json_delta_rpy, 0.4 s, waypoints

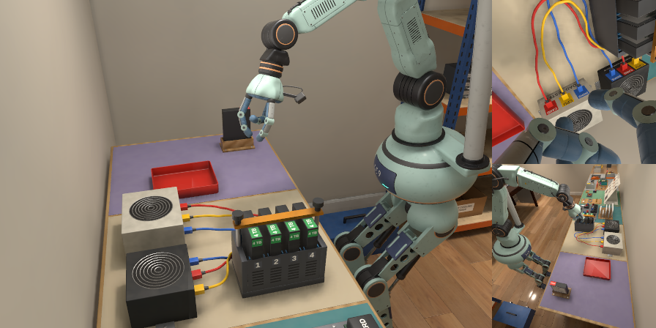R 541 192 276, 32 30 -90, 67 61 43, 31, tips 0 29 102, 22 12 147, -18 -1 144. Base. Camera 766 1167 757, -17 -85 -49, -98 21 -2

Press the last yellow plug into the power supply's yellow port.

{"arm": {"position": {"x": 13.3, "y": -8.6, "z": 9.6}, "rotation": {"roll": 0.3, "pitch": -1.3, "yaw": 2.3}, "thumb": {"thumb_x": 0.0, "thumb_y": -0.1, "thumb_z": -0.1}, "index": {"index_x": 0.0, "index_y": 0.1, "index_z": 0.0}, "middle": {"middle_x": -0.1, "middle_y": 0.0, "middle_z": 0.0}}, "base": {"forward": 0.1, "left": 0.0, "turn_left": 0.0}}
